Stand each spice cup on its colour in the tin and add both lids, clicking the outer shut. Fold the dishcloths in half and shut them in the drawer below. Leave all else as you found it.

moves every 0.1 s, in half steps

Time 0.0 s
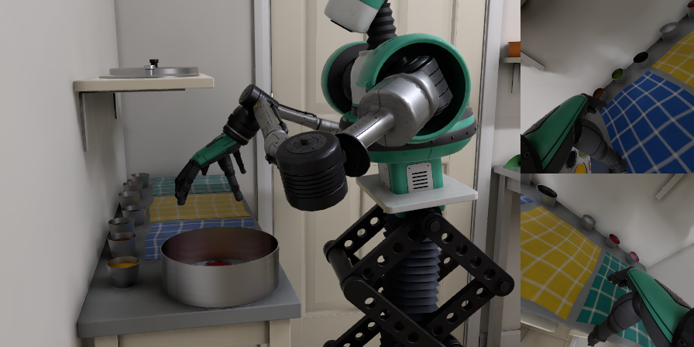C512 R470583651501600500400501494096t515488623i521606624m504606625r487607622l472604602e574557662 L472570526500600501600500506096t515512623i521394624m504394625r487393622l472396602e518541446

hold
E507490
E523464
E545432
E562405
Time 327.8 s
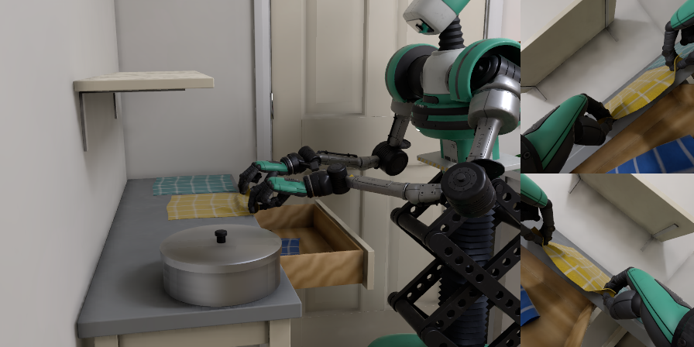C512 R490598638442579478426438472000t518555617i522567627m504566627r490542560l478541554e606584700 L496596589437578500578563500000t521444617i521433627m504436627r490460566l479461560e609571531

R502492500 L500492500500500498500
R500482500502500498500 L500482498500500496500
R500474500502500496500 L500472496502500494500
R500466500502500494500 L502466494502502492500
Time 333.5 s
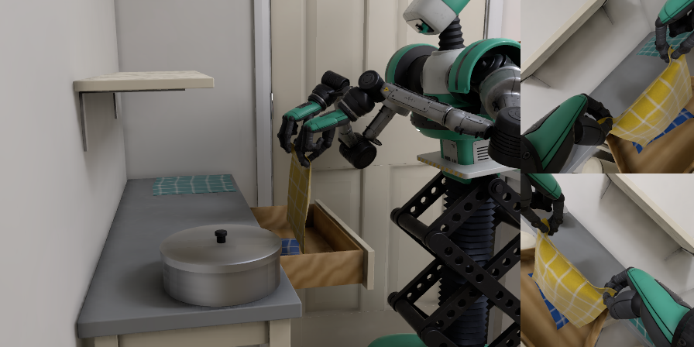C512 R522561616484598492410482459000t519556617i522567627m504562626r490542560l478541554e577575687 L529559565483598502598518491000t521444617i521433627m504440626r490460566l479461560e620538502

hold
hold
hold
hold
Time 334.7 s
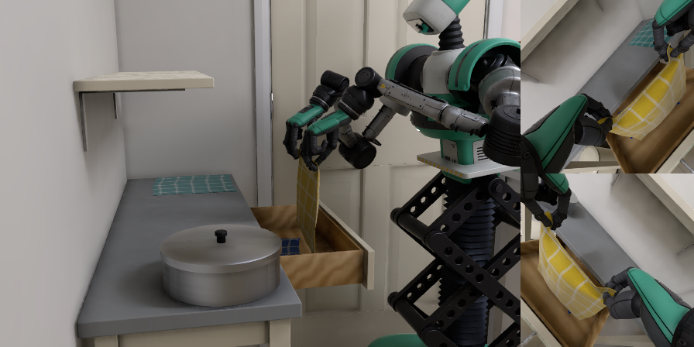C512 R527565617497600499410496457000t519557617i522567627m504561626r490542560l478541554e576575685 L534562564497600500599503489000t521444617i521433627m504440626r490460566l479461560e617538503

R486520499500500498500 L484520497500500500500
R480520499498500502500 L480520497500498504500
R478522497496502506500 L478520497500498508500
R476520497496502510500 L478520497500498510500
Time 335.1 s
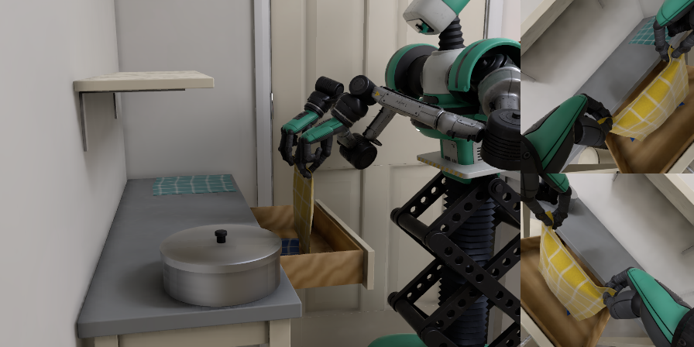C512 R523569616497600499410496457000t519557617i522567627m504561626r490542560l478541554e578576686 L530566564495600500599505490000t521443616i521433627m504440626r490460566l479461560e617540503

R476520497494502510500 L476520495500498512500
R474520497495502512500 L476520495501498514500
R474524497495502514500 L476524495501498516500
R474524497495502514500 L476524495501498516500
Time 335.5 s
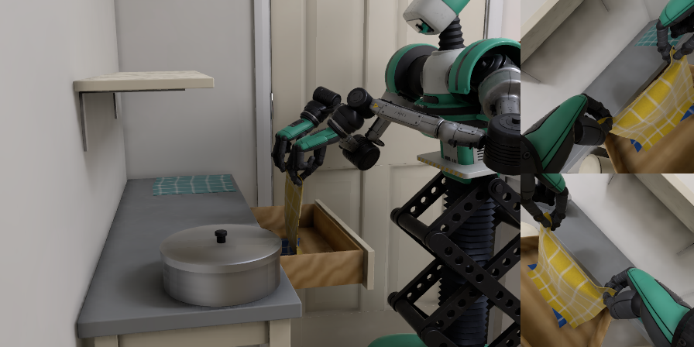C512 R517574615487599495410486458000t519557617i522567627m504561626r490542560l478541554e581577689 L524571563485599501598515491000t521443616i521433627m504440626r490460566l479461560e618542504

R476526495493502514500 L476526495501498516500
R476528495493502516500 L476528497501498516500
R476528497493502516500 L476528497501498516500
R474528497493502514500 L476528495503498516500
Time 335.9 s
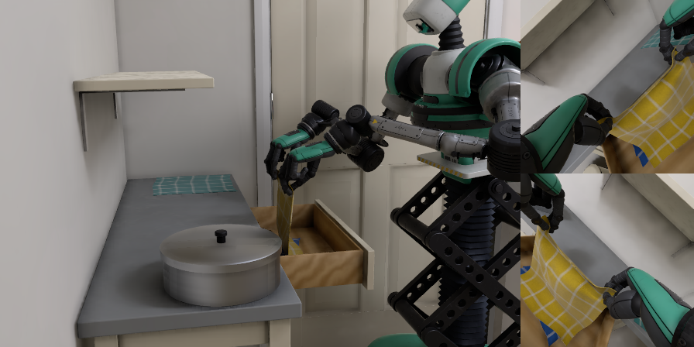C512 R511580614477597490412475461000t519557616i522567627m504561626r490542560l478541554e585579692 L518576562474597501596526493000t521443616i521433627m504440626r490460566l479461560e620546505

R474532497493502514500 L476530495503498516500
R474532495493502516500 L476532495501498516500
R476534497495502516500 L476532497501498516500
R480526497495502512500 L480528497501500514500
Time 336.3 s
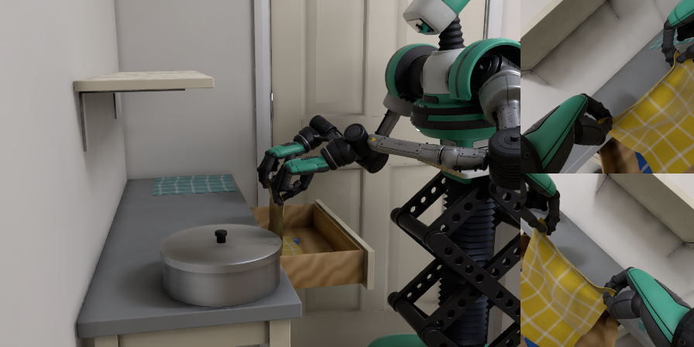C512 R505586613466593486414464463000t519557616i522567627m504561626r490542560l478541554e589581694 L512583561463593502593537495000t521443616i521433627m504440626r490460566l479461560e621550507

R486520499496500508500e506502508 L486520499500500510500
R492510498e500500506
Re500500504
hold
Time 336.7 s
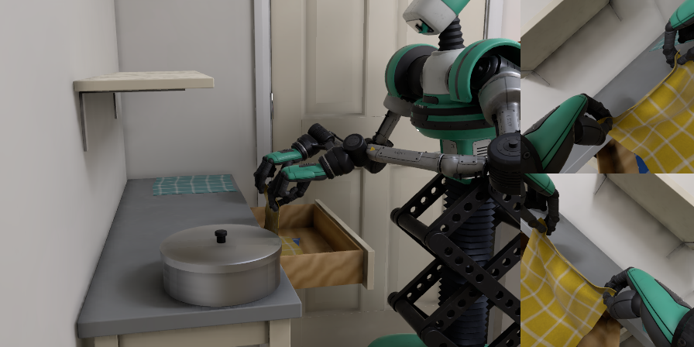C512 R503589613463592485416460464000t519557616i522567627m504561626r490542560l478541554e590581695 L510585561459591502591541495000t521443616i521432627m504440626r490460566l479461560e621552508

L500500498
hold
L500500500
hold
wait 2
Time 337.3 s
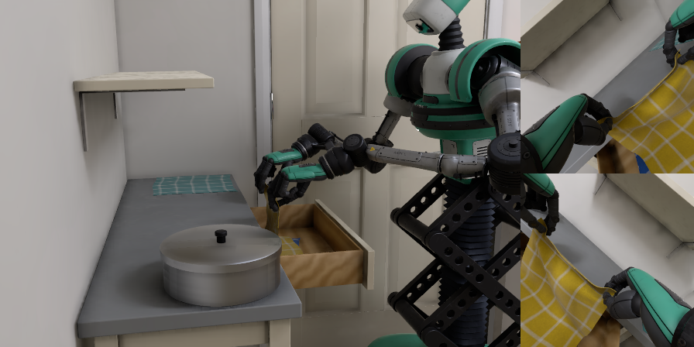C512 R503589613463592485416460464000t519557616i522567627m504561626r490542560l478541554e590581694 L510586561459591502591541495000t521443616i521432627m504440626r490460566l479461560e622552508

R498504500498502504500 L498506500500500504500
R494512502496502506500 L496512502500500506500
R492520502496502510500 L494522502500500510500
R490524504495502512500 L492526504501498514500
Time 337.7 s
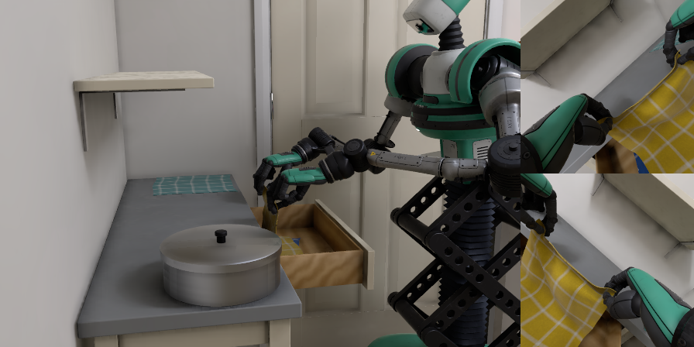C512 R502591613459590484417456466000t519557616i522567627m504561626r490542560l478541554e592582695 L509588561456590502589544495000t521443616i521432627m504440626r490460566l479461560e622554509

R492526502493502514500 L492528502501498516500
R494526504495502514500 L492528502501498514500e511526516
R496524504495502514500 L496528504501500514500e513524515
R498524504495500512500 L498528506502500512500
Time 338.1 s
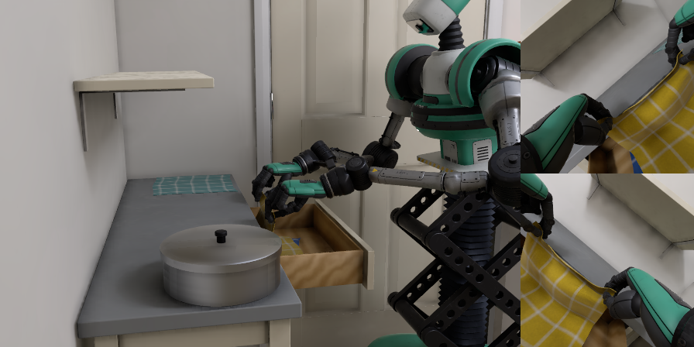C512 R500597613450584480421446469000t519557616i522568627m504561626r490542560l478541554e598584695 L507594561446584502584554496000t521443616i521432627m504440626r490460566l479461560e625560513

R500524504496500508500 L500528504502500510500
R500524504498500506500 L502528504
R500524504 L502526504498500504500
R500522504500500502500 L500524504
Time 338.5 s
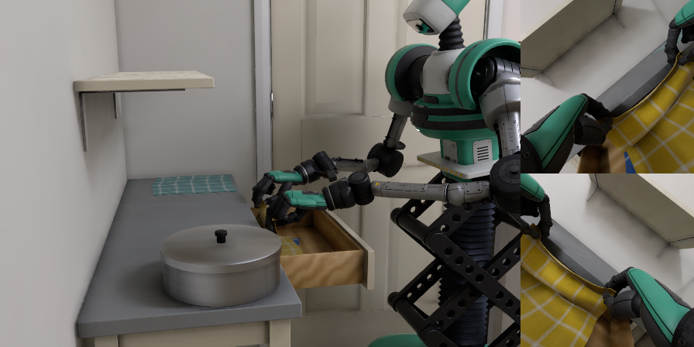C512 R500602614446582479424442470000t519557616i522568627m504561626r490542560l478541554e602585695 L507599562442582502582558497000t521443616i521432627m504440626r490460566l479461560e628565516

R500522502 L502524504
R500520502 L504522504500500498500
R504520502502500496500 L508520504500500494500
R506520504504498492500 L512520504500502490500
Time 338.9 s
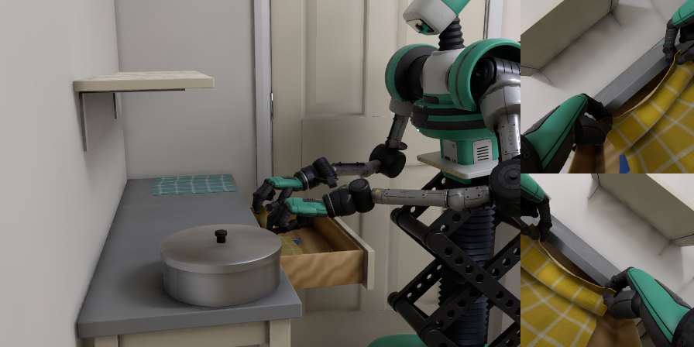C512 R500606614447582479424443470000t519557616i522568627m504561626r490542560l478541554e603585694 L508604563444583502582557496000t521443616i521432627m504440626r490460566l479461560e628567518

R508518504504498488500 L514518501500502488500
R510516502504498488500 L518516503500502488500
R512514500504498492500 L516512503500500490500
R508510502504500494500 L512508502500500494500
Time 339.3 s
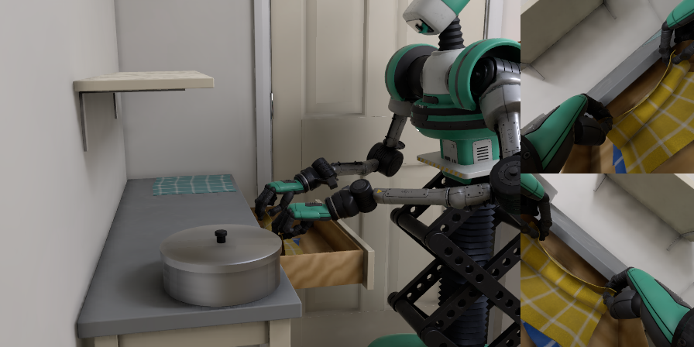C512 R502610615453586481420449467000t519557616i522568627m504561626r490542560l478541554e602585696 L511608563450587502587550495000t521443616i521432627m504440626r490460566l479461560e628565516

R504504502502500496500 L508504502
hold
R502500500
hold
hold
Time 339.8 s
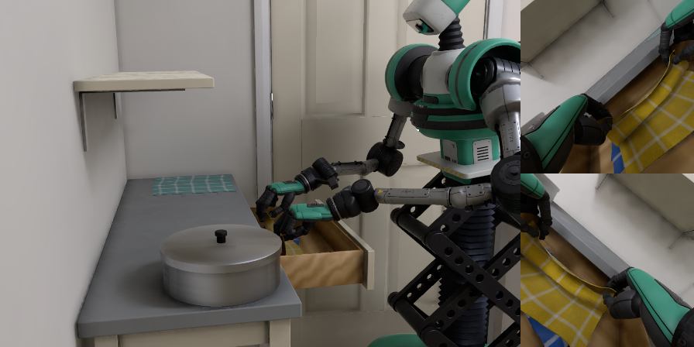C512 R503611615455587481419451467000t519557616i522568627m504561626r490542560l478541554e602584696 L512609564451587503587549495000t521443616i521432627m504440626r490460566l479461560e628565516

R504500500500500498500 L502500500500500498500
R508502502502500496500e492496510 L506500500500502494500
R512502502504498494500e493494512 L510500502500502492500
R516502501504498492500e495494512 L512500502500502492500
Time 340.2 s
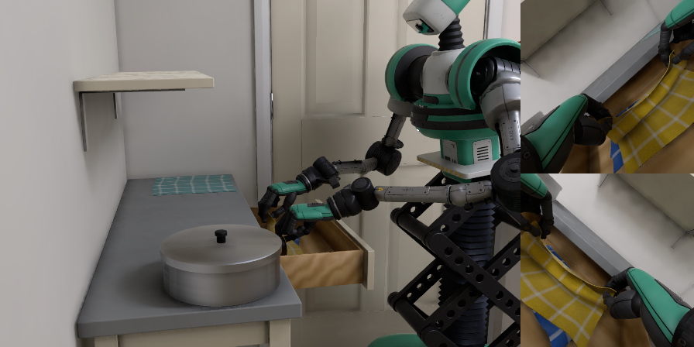C512 R505611615458589482418454465000t519557616i522567627m504561626r490542560l478541554e601584698 L514609564455589503589545494000t521443616i521432627m504440626r490460566l479461560e628563515

R518502503504498492500e496496510 L512500502500502490500
R518502503504498490500 L514502501500502490500
R514502501504498492500 L510502502500500492500
R508500502 L508500502500500494500
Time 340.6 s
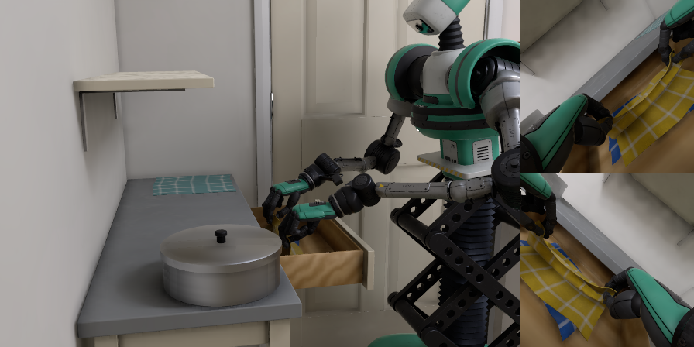C512 R509612616463592484416460463000t519557616i522567627m504561626r490542560l478541554e600583699 L516610564460592503592540494000t521443616i521432627m504440626r490460566l479461560e627561513

R504500502502500498500
hold
hold
R500500500
Rt497488506
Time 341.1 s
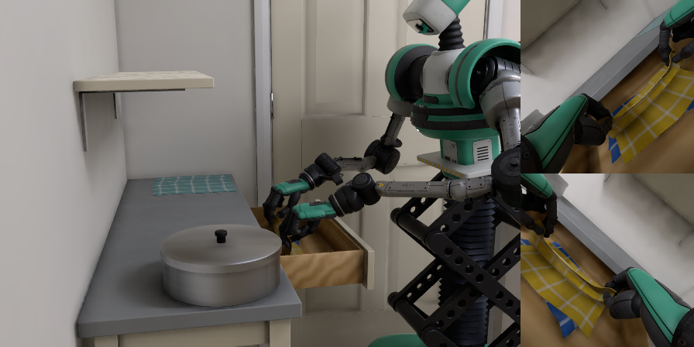C512 R509612616464592485416461463000t519557616i522567627m504561626r490542560l478541554e600583700 L517610564461592503592539493000t521443616i521432627m504440626r490460566l479461560e627560513

Rt498487505
Rt498487505
Rt498485504
Rt496482505
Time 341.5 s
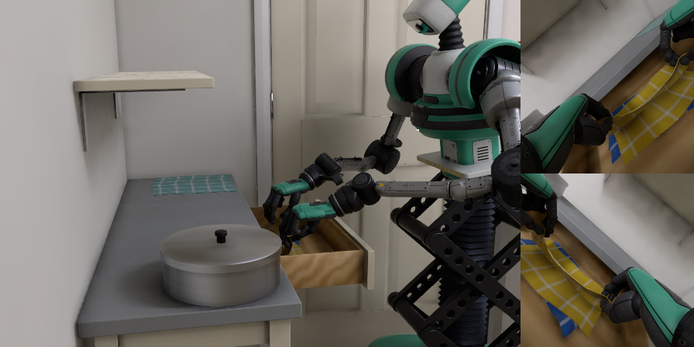C512 R509612616464592485416461463006t516539623i521560626m504560625r490542560l478541554e600583700 L517610564461592503592539493000t521443616i521432627m504440626r490460566l479461560e627560512

Rt496482504
Rt496482502
Rt497482501
Rt497482500
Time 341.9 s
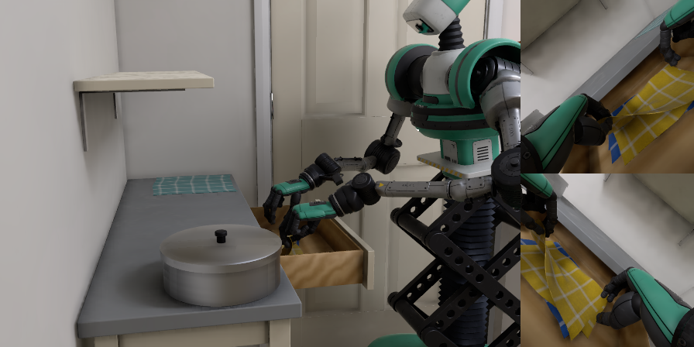C512 R509612616464592485416461463029t511516627i521560626m504560625r490542560l478541554e600583700 L517610564461592503592539493000t521443616i521432627m504440626r490460566l479461560e627560512

Rt497482499
Rt497482498
Rt497482496
Rt498483495
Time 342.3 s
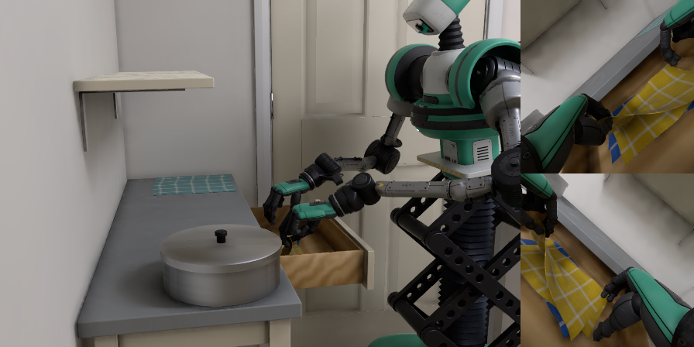C512 R509612616464592485416461463052t508493624i521560626m504560625r490542560l478541554e600583700 L517610564461592503592539493000t521443616i521432627m504440626r490460566l479461560e627560513

Rt498485495 Lt498512506
Rt499491497 Lt499513505i500508498
Rt499491496 Lt499513505
Lt498515505
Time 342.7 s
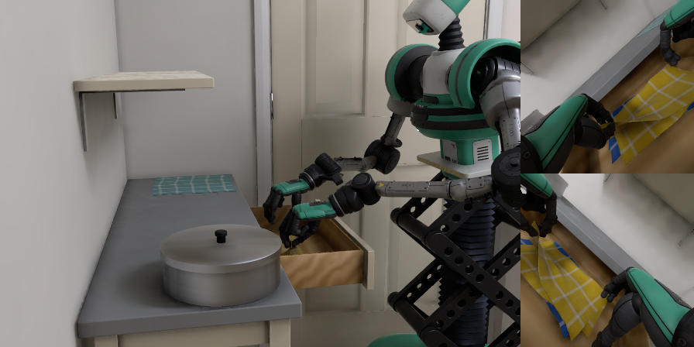C512 R509612616464592485416461463063t506481620i521560626m504560625r490542560l478541554e600583700 L517610564461592503592539493000t520455621i521439626m504440626r490460566l479461560e627560513

Lt497518505
Lt496518504
Rt500501500 Lt497518503
Rt500501501 Lt497518501
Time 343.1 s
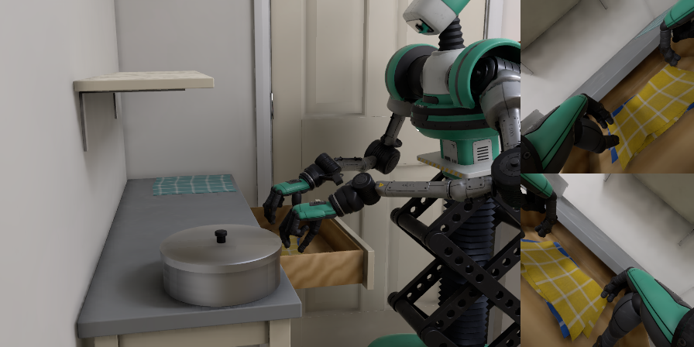C512 R509612616464592485416461463066t506478618i521560626m504560625r490542560l478541554e600583700 L517610564461592503592539493023t516478627i521440625m504440626r490460566l479461560e627560512

Rt500501501 Lt497518500
Lt497518499
Rt500497498 Lt497518498
Lt498518496
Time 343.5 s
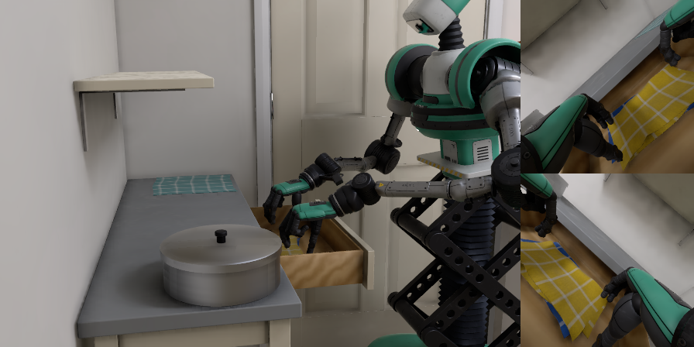C512 R509612616464592485416461463066t506479618i521560626m504560625r490542560l478541554e600583700 L517610564461592503592539493046t512501626i521440625m504440626r490460566l479461560e627560512

Lt498517495
Rt500502501 Lt498517494
Rt500503502e517510483
Re535518465 Lt499509496
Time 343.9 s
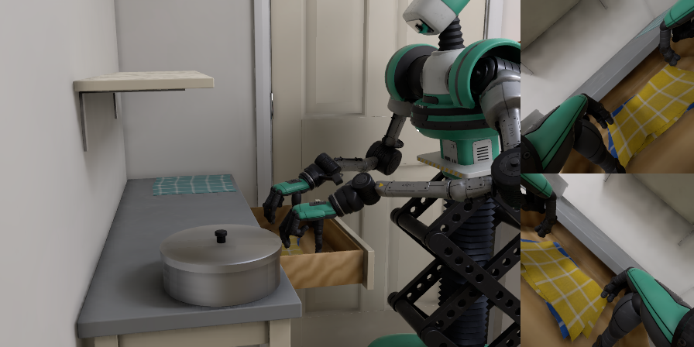C512 R509612616464592485416461463066t506479618i521560626m504560625r490542560l478541554e601584698 L517610564461592503592539493063t511518620i521440625m504440626r490460566l479461560e627561513

Rt500499500e544520454
Rt500497499e540516456 Lt500502499
hold
hold
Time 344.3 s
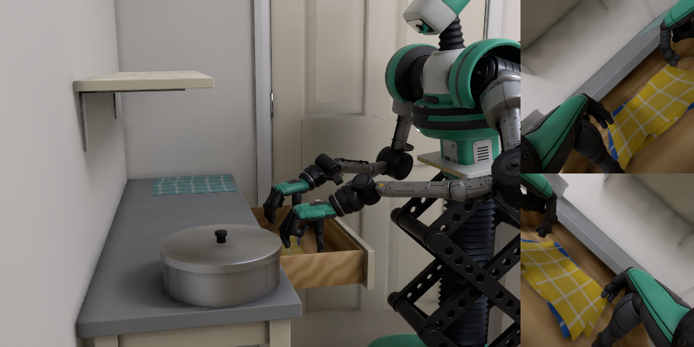C512 R509612616464592484416461463064t506481619i521560626m504560625r490542560l478541554e608587691 L517610564461592503592539493067t510522618i521440625m504440626r490460566l479461560e627560513

hold
R500490502 L498490506500502500500
R498476504500502500500 L496480512
R495460512500506500500 L493466522500502500500
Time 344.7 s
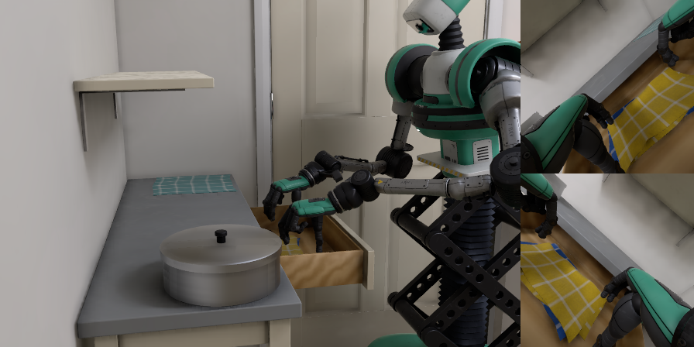C512 R509610616464592485416461464067t506478618i521560626m504560625r490542560l478541554e608587691 L517608565461592503592539493067t510522618i521440625m504440626r490460566l479461560e626560512

R491450518500508500500 L489456532500504500500e474492499
R489442530498510500500 L484444543500506502500
R486438541498512502500 L482440547500506502500
R484442549500514502500 L480442555500508502500
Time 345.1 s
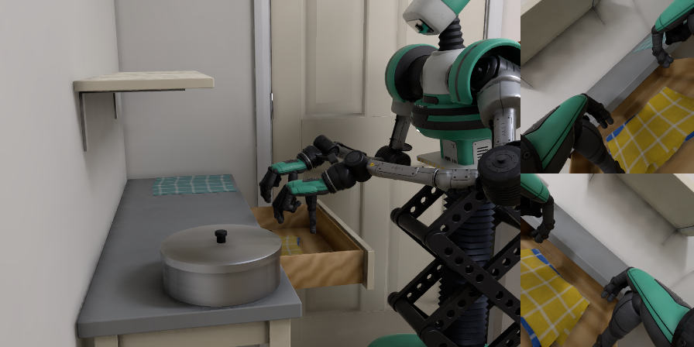C512 R506597624462592487413460471067t506478618i521560626m504560625r490542560l478541554e607586692 L513596575461592505591540489067t510522618i521440625m504440626r490460566l479461560e620559513

R482450555500514502500 L476452559500508502500
R478466557500514502500 L475466561500508502500
R476478559500512502500 L473478561502508504500
R472482559500512504500 L471484561502508504500
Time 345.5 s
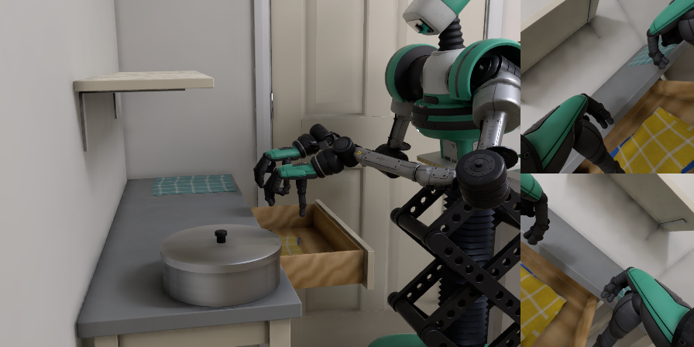C512 R501590636460591490411458479067t506477618i521560626m504560625r490542560l478541554e606586695 L508589588459591508589542484067t510522618i521440625m504440626r490460566l479461560e611562519

R471484561500512504500 L469486565500510502500e453508536
R469486563500512502500 L467486567500510502500e450504540
R465488566500512502500 L463488568500510504500e452504544
R463490568500512502500 L463490570500510504500
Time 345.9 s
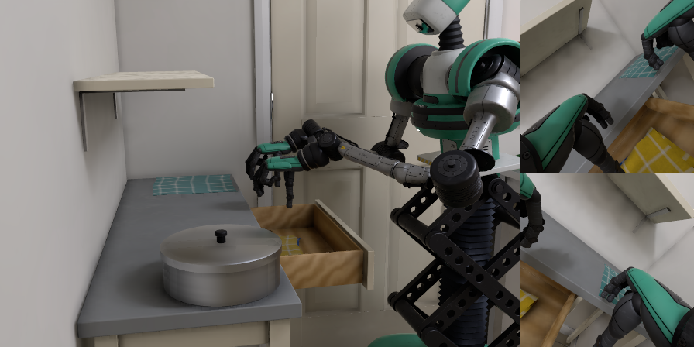C512 R494587650457590494411457487067t506477618i521560626m504560625r490542560l478541554e604584699 L500587602458590511587543477067t510522618i521440625m504440626r490460566l479461560e601564528

R459492570500512504500 L459490570502510504500
R457494572500512504500 L457492572502508502500
R457494572500512502500 L457496572500508502500
R462496560498510502500 L465498562500508502500
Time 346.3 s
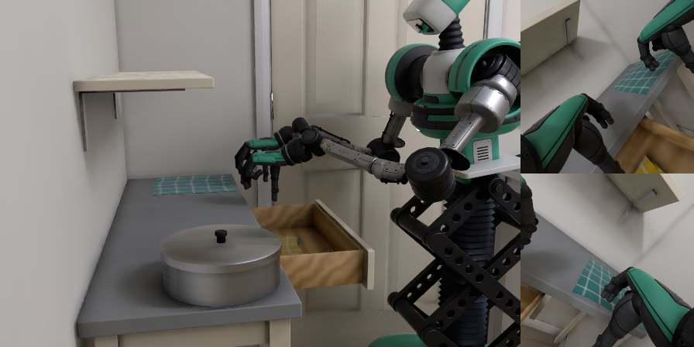C512 R486586663456590497411455494067t506477618i521560626m504560625r490542560l478541554e601582703 L492585616458590514585544472067t510522618i521440625m504440626r490460566l479461560e591564540

R472498545500508502500 L474498545502506502500
R485498523 L485498523
L496498506500500502500
hold
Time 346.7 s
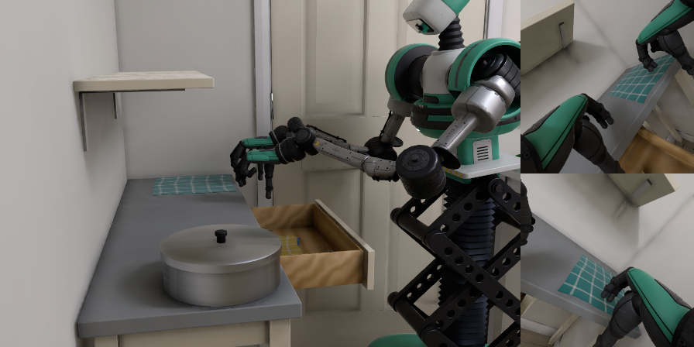C512 R482586669455589499411455497067t506477618i521560626m504560625r490542560l478541554e599581704 L489585622457589515584545470067t510522618i521440625m504440626r490460566l479461560e588564545

hold
hold
hold
Re503508486
Re509516464 L500498500
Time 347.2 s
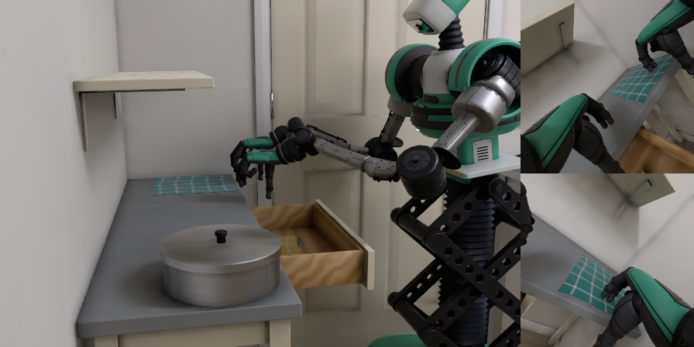C512 R482586669455589499411455497067t506477618i521560626m504560625r490542560l478541554e599582703 L489585622457589515584545470067t510522618i521440625m504440626r490460566l479461560e588564545

Re512520445
Re512518439
R500500502e510516442 L500500500
Re506510462
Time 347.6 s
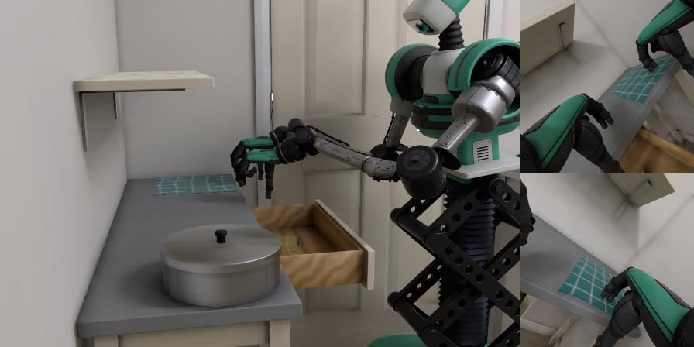C512 R482586669455589498411455497067t506477618i521560626m504560625r490542560l478541554e602586691 L488585622457589515584545470067t510522618i521440625m504440626r490460566l479461560e588564545

hold
hold
R494498510500502500500e495494516 L495500512
R487498523e489492524 L487500525
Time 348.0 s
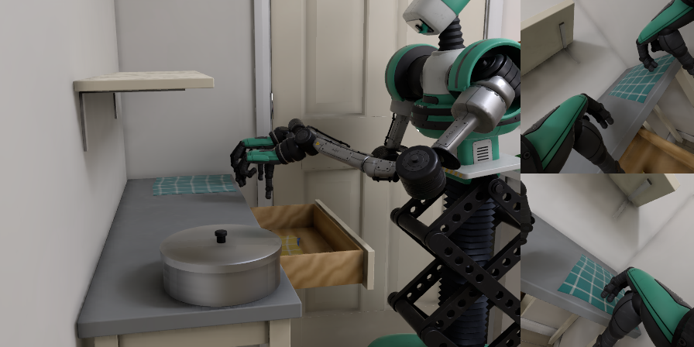C512 R482586670455589499411455497067t506477618i521560626m504560625r490542560l478541554e601586690 L488585622457589515584545471067t510522618i521440625m504440626r490460566l479461560e587564546

R478500539500504500500e485492525 L480498541500498498500
R472502551500504500500 L474500549
R468500555500504500500 L470498555498498498500e468482557
R468498555500504500500 L470498555498496498500e470478559
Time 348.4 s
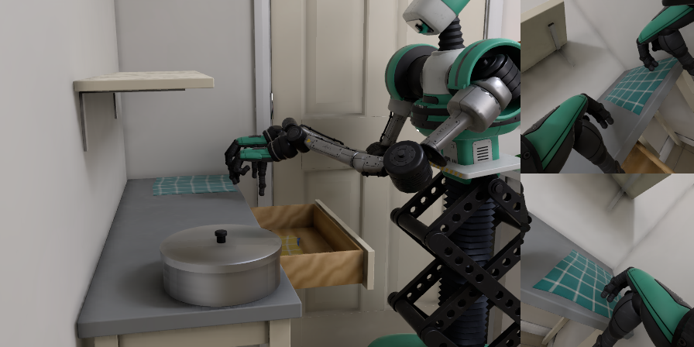C512 R476586679455589500411455500067t506477618i521560626m504560625r490542560l478541554e597583695 L483586632459590514585544471067t510522618i521440625m504440626r490460566l479461560e582562556

R470498553500506500500 L470498555500496498500
R470500553 L472500553500498498500
R468504551500504500500 L472504553498498496500e470464557
R468508551500504500500 L472506551498498496500e466450551
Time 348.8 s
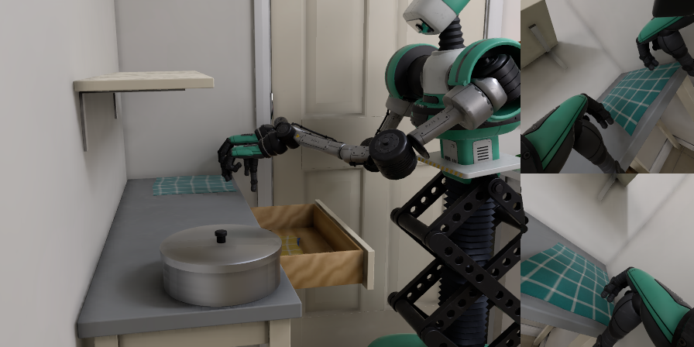C512 R469587690455589501411455502067t506477618i521560626m504560625r490542560l478541554e593580699 L477586644461591512587541473067t510522618i521440625m504440626r490460566l479461560e576556569

R474510541500504498500 L476508541500500496500e472452543
R481508529 L483506529e481464535
R493504514 L493502514500500498500e491480518
R498500504 Le496492506
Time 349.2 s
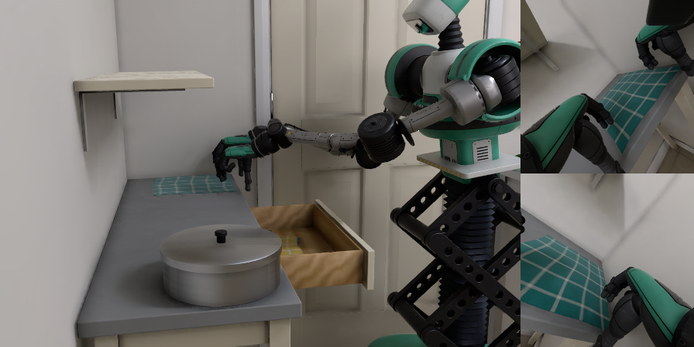C512 R465589697456590502410456504067t506477618i521560626m504560625r490542560l478541554e589578702 L473588650463592512588539473067t510522618i521440625m504440626r490460566l479461560e572548576

hold
hold
hold
L500500500
R500500498 L500502500
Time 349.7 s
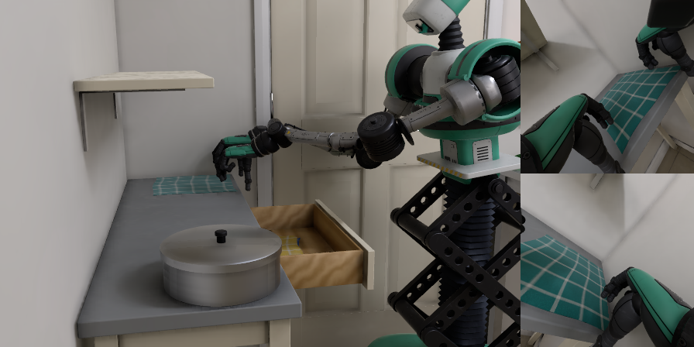C512 R465589697456590502410456504067t506477618i521560626m504560625r490542560l478541554e589578702 L473587650463592512588539473067t510522618i521440625m504440626r490460566l479461560e572548576

R500504496500502500500 L498504502500502500500
R498506494500504500500 L496506502e496490502
R498508494500506500500 L496508502500504502500e494488502
R496508494 L496508502e496490502
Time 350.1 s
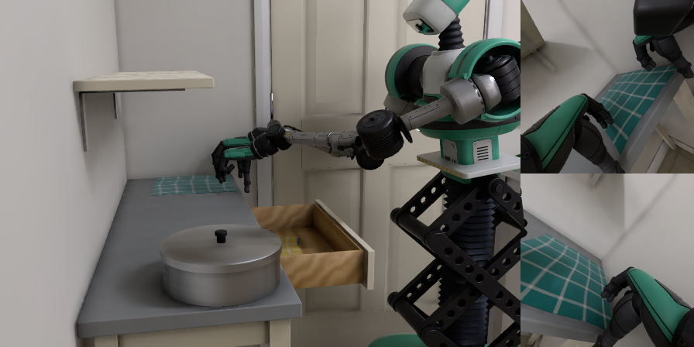C512 R465590696456590503410456507067t506477618i521560626m504560625r490542560l478541554e589579700 L472589651463592513587539471067t510522618i521440625m504440626r490460566l479461560e571547577

R498510494500504500500 L496510500500504500500e498494504
R498510496 L498510502e498496504
R498510498 L500510500500502500500e498496502
R498512500 L500510500e498496502
